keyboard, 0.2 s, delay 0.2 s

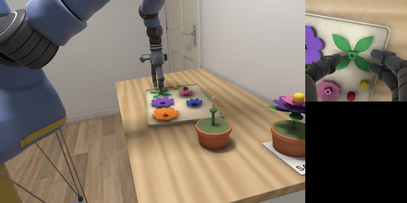R -2 350 1034, -1 100 -2, -15 1 99, 56, tips 0 -40 177, 15 38 178, -15 38 178. Camera 400, -4 39 92, 99 11 0

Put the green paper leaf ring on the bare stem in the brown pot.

> f7
